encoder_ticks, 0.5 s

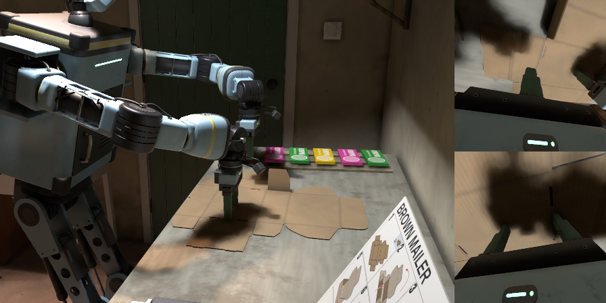R joints 89 17 -98 78 78 -75 62, 502 -73 15, 0 0 -100, 1 -100 0, 88. L joints 95 33 -91 88 84 -79 55, 518 153 102, 2 -9 -100, 0 -100 9, 0. Torso joints 490. Base. Camera 741 -1236 556, -20 93 -30, 98 21 0
3066,2244,936,2932,2940,1191,2755,88,3127,2421,1016,3051,3005,1146,2679,0,490,0,0,2048

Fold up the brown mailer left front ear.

3058,2242,931,2923,2933,1203,2751,88,3115,2519,943,3297,2911,1120,2846,0,488,0,0,2048
